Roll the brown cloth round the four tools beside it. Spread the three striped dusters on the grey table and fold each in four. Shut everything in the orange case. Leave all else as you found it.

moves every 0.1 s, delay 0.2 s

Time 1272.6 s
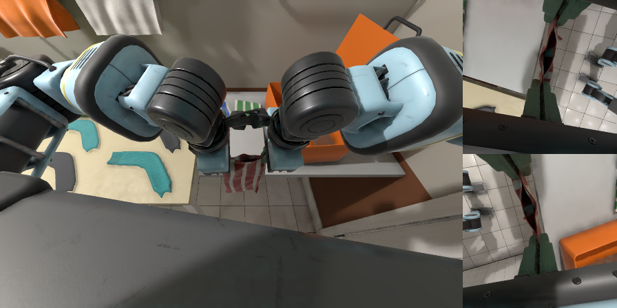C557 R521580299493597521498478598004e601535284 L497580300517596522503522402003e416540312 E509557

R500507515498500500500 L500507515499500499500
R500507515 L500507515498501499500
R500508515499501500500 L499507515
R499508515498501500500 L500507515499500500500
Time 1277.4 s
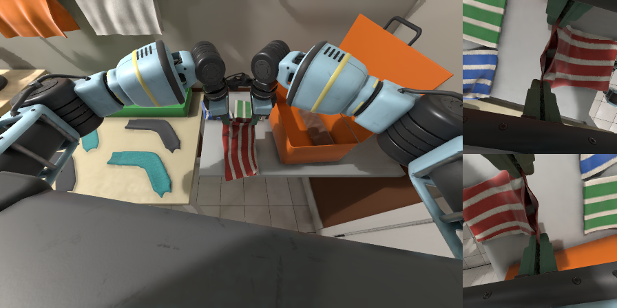C557 R520597349494599511498489599004e580544292 L496597349518598512503512401003e416549311 E509557

hold
R500500498502499500500 L500500498502500500500
R501499495504499500500 L500499495504500500500
R501499491507500500500 L500499490506500501500
R501498488509500500500e519497495 L501499486508499501500e492496499
R501498486510499500500e520497494 L501499484510499500500
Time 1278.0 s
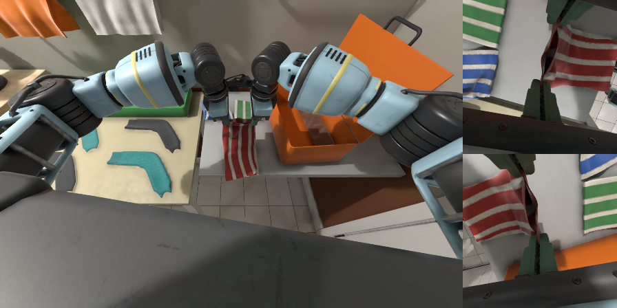C557 R520597347494599516497484599004e584544291 L496597347518597516503516401003e415549311 E509557

R501498485511498500500e520499493 L500498484511499500500
R501500484511499501500e519501492 L500500484511499501500
R501502485510499501500 L501502483510499501500
R501504486510498500500 L501504483510499501500
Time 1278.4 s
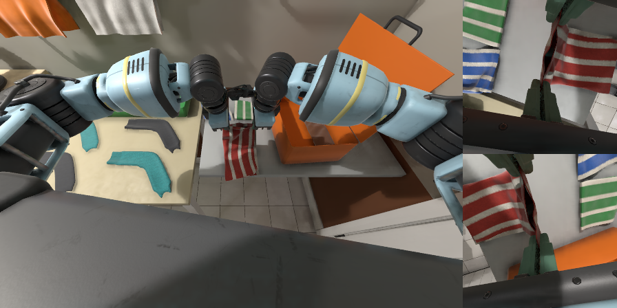C557 R520596341493595531496469595004e593543288 L496596340517594531504531405003e412548310 E509557

R501505486510498500500 L500506484510499501500
R501505485510498501500 L501506484510498501500
R501505486510498501500 L501505484510498501500
R501506486510498500500 L501506483510498501500
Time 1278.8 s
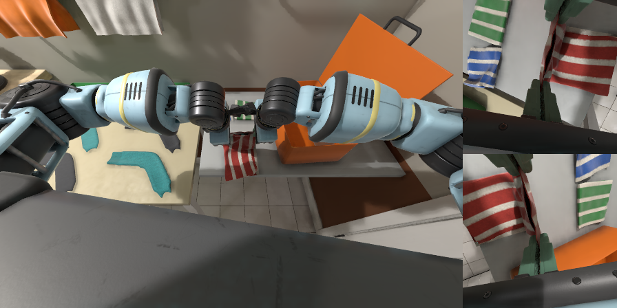C557 R521598334491589544494455589004e599546285 L496598333515588545505545411003e412550310 E509557

R501507487510499500500 L501507484509498500500
R500508488509499501500 L501508485509498501500
R500509488509498501500 L500508487509498501500
R501509489509498501500 L501510487508499501500
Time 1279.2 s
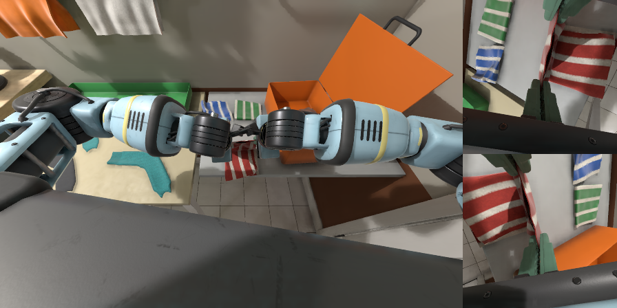C557 R521601328489582556492443582004e602550282 L497601326513581558507557418003e415554310 E509557

R501510490509498501500 L501511488508498501500
R501510491508498501500 L501511489508498501500
R502511490508498500500 L500511489508498501500
R501511491508499500500 L501510489508498501500
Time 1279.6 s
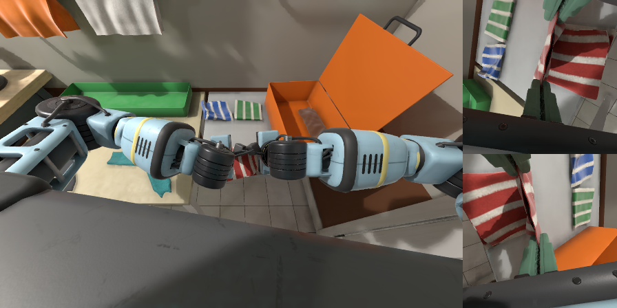C557 R521605323486574566491433573004e605555279 L497605321510573568508567426003e420559310 E509557

R501511492508499501500 L501511490508498502500
R501511493507499501500 L500510492507499502500
R501510494507499501500 L500511492506499501500
R501510495506499500500 L500511493506499501500
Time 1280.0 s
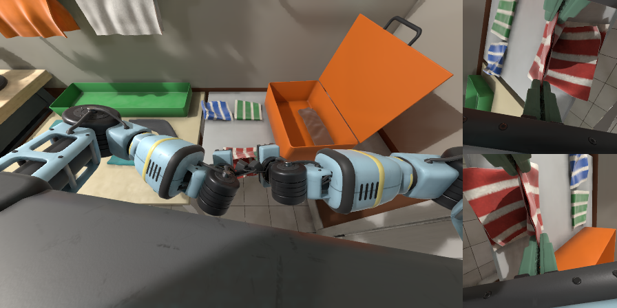C557 R522610319483566574491425565004e607561276 L498610316507565576509575435003e426565309 E509557

R501511495505499500500 L500510494505499501500e512507499
R501511495505499501500 L500510494505499501500
R501511495506499501500e502509495 L501510494505499501500
R501509495505499500500 L500510494504499501500
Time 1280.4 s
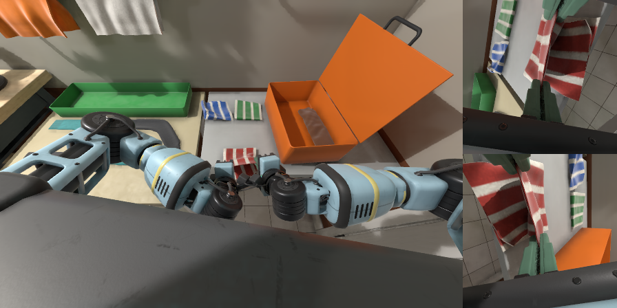C557 R522614317481559578490419558004e607566273 L498614313505558581509581441003e431568308 E509557

R500509495503499500500 L500509495503499500500
R500509496 L500509496502499500500
R501508498501500500500 L501508497
R501506499 L501506498
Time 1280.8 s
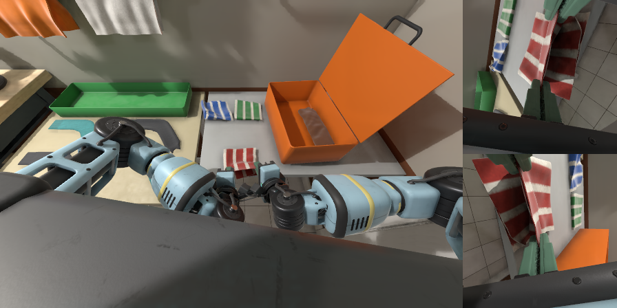C557 R522618314480554581490416554004e607569272 L498618311504554584509584446003e434572306 E509557

R501504499 L500504499
hold
hold
R500500500
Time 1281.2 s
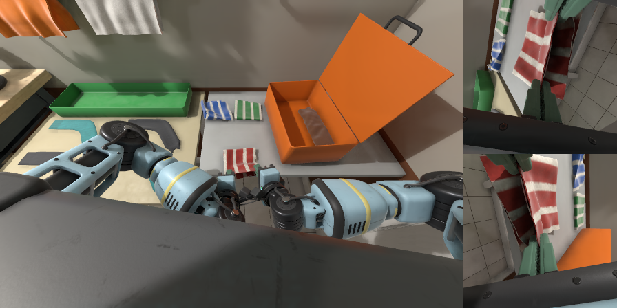C557 R522620314480554582490416553004e607570271 L498620310503553585509584447003e434573306 E509557

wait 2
R500501500 L500501500
R500502501499500500500 L500502500
R500504501 L501503500499500500500
R500503501498501500510 L501503500498500499505
R500502500498501500504 L500502500
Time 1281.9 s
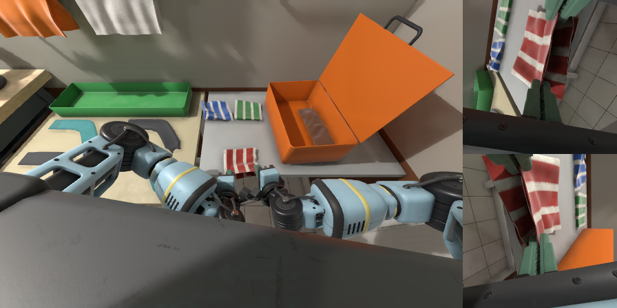C557 R522621314480555581490416554004e607571271 L498621310504554584509584446003e434573306 E509557

R499500500499500500500 L500501500499500500506
R499500500499499500500 L500500500498500500500
R500499500498500500509 L500499500498500500504
R501499499498500500500 L500499499499500499500
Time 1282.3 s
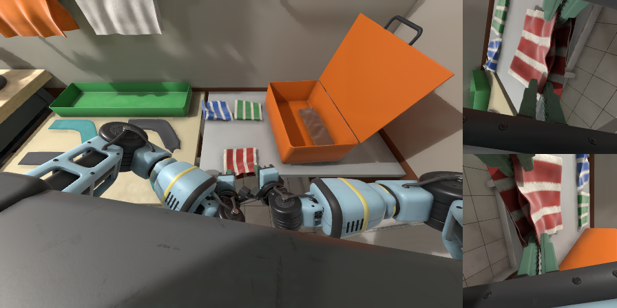C557 R522622314480556580490418556005e607570271 L498622310504556583509582444010e434573306 E509557

R500500498498500500506 L501499498498500499500
R500500496496500499500 L501500496496500499500
R501500494495500499500 L501500494495500499500
R501500493494500499500 L501500493495500499500
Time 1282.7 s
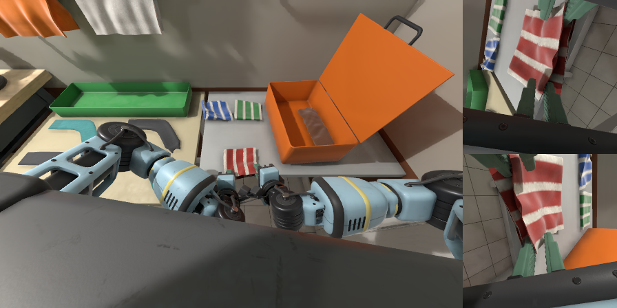C557 R522621313480560578490420559015e607569272 L499621309504559581510580441014e433573306 E509557

R501501493494500499503 L501500493494500499504
R501500492495500499500 L501500493495500500500
R502499491496501499500e500495502 L501500492495501500505
R502499491496501499500 L502499491496501499500
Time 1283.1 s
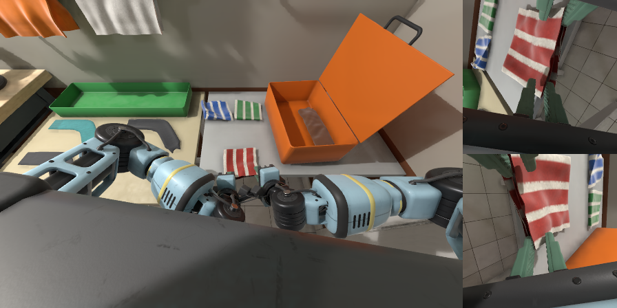C557 R523621310481566573489425565018e608568272 L499621306505565576511575435018e432574305 E509557

R501499492496501500504 L501499492496501499500
R501498493496502500500 L499497494496502500500
R501496494497502499504 L496495497497503500504e492492504
R500494495498501499500 L492493499497504499500
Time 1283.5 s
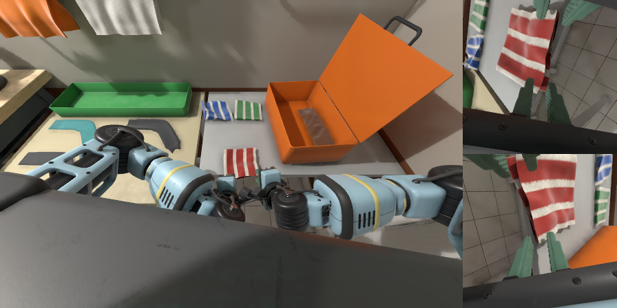C557 R524621307483570569490429570022e608567273 L499621303507570571510571430020e431574305 E509557

R500492497498501500504 L490491500497504499503
R500491498498502500500 L490490501496504500500
R500491498498502500504 L490490501496504500500
R499492497498502500500 L489490501497504500500
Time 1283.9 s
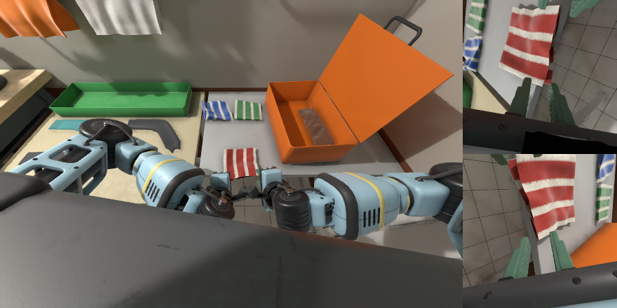C557 R524618305485573567491431572030e607566274 L495617303512573567507567426027e424570307 E509557

R499492498498502500500 L490491501497504500503
R500493499 L492493500498503500500
R500495499499501500500 L494494500498502500500
L497497500
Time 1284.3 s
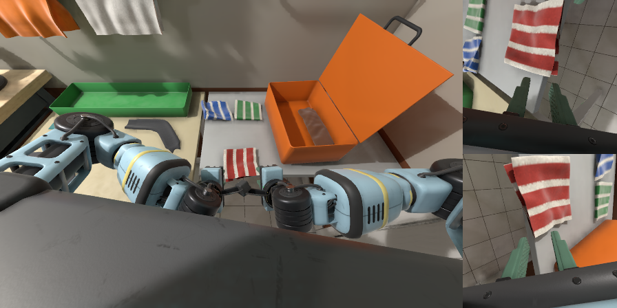C557 R524614304487574566492433574034e607564275 L491613303516576563503564423030e417565307 E509557

R500499500499500500503
hold
hold
hold
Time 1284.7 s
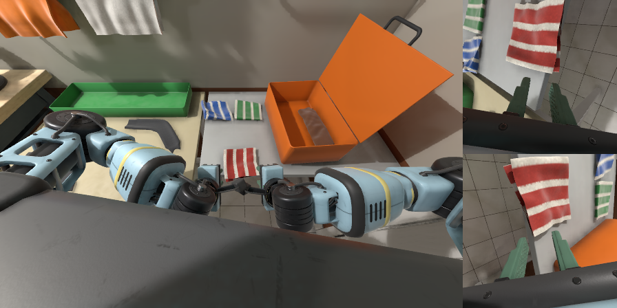C557 R524614304487575565493434575037e607564275 L491612303516577562502563422030e415564307 E509557

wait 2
R498502500501501499503 L498498503499501500500
R496504501502502499512 L495494506498501500497
R494507503502504499500 L491490511496500500500
R492510503502505498509 L489488515495500500500
R491511503503505498500 L488487516494500500500
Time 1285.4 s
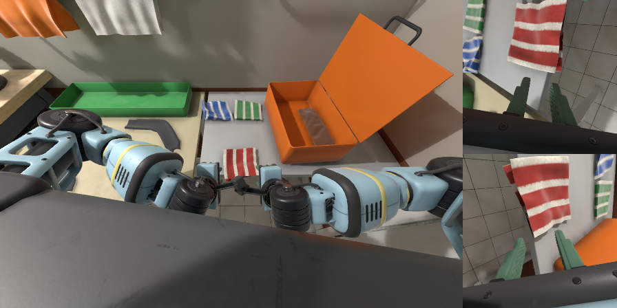C557 R523615304489574566494433574049e603566276 L489611305517578561501561421027e411561306 E509557

R490511504503505498505e479510507 L488486517494500499496e476478496
R491511504503505498500e481508507 L489488520495500499500
R491510505503503499503 L490491524496500500497
R492510505 L491494528496500500500
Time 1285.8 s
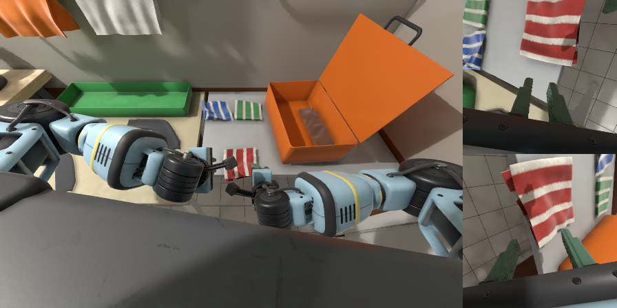C557 R519620306497572570497430572063e595571279 L484605312517583554502554416023e400552305 E509557

R492510505501500500503 L493496531497500500497
R492510505 L494498532498500500500
R492510505 L494498532498500500500
R494508505501500500500 L495498532
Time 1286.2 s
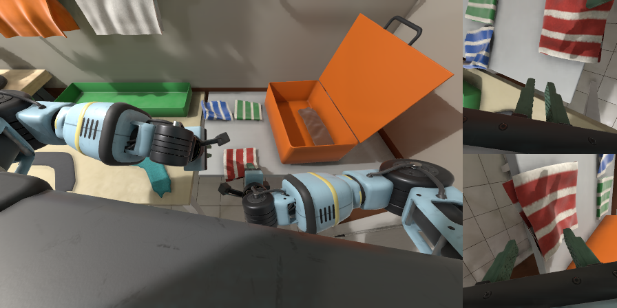C557 R515624308499570572498428570069e590574279 L481603325517585549502550413017e395549302 E509557

R496506506 L496499533499500501496e500493501
R497504506 L498499533e506492504
R499503506 L500499532500499501500
R499503505 L500500529500499501500
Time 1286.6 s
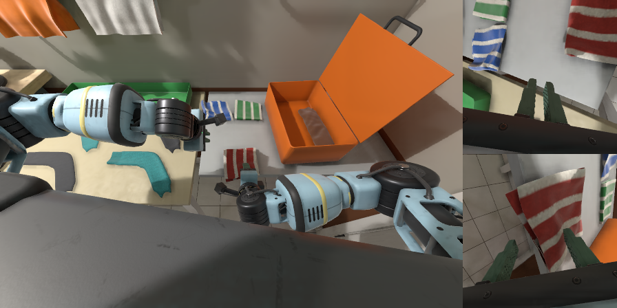C557 R513627311499569572498428569069e588575280 L479602339516586548501548412013e395546303 E509557

R500503505 L500500527
R500504503 L501501521
R500505501 L501501516
R500505500 L502501514
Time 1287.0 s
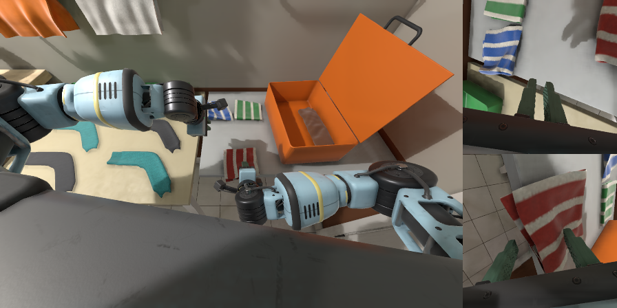C557 R512629313499569572498428569069e588575280 L478602351515587548501548412013e398545304 E509557

R500505500 L502501512
R500504501 L502500509
L501500506
R500501500 L500500503
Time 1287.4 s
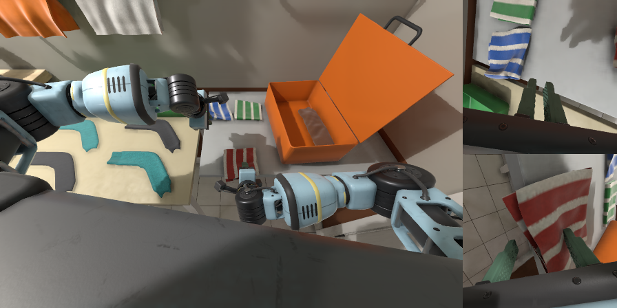C557 R512631313499569572498428569069e588576279 L479603357515587548501548412013e400546305 E509557

hold
hold
hold
hold
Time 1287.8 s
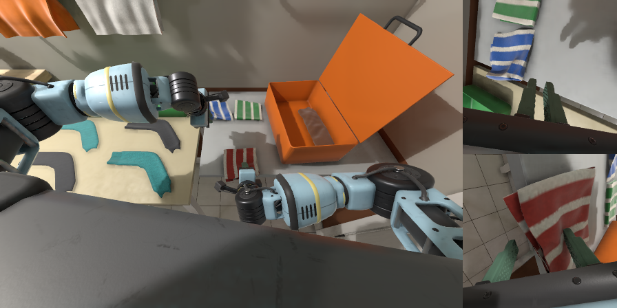C557 R512631313499569572498428569069e588576279 L479603358515587548501548412013e400546306 E509557

R500501500
R500502500
hold
R500502500
R500502500
R500502499
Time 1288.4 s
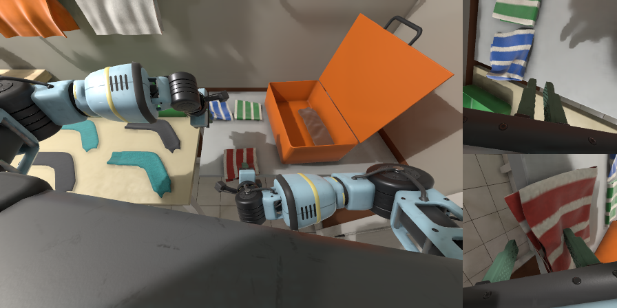C557 R512632313499569572498428569069e588577279 L479603358515587548501548412013e400546306 E509557

R500502499
R500502500
R500502500
R500502499
R500502497
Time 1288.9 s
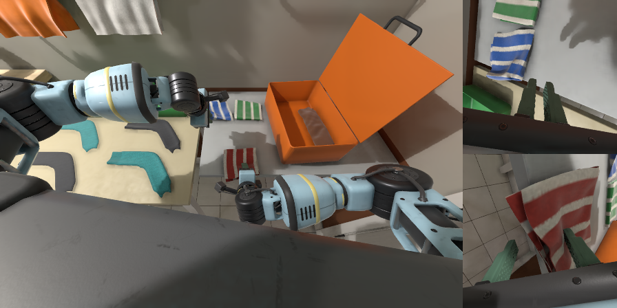C557 R512632313499569573498427569070e587577279 L479603358515587548501548412013e400546306 E509557

R500502495
R500502494
R500502494
R500502495
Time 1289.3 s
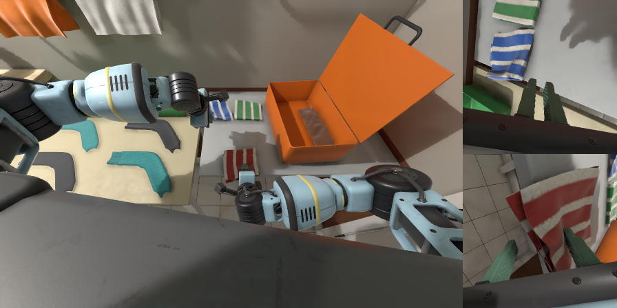C557 R512632312499569573498427569070e587578278 L479603358515587548501548412013e400546306 E509557

R501502495
R501502495
R501502496
hold
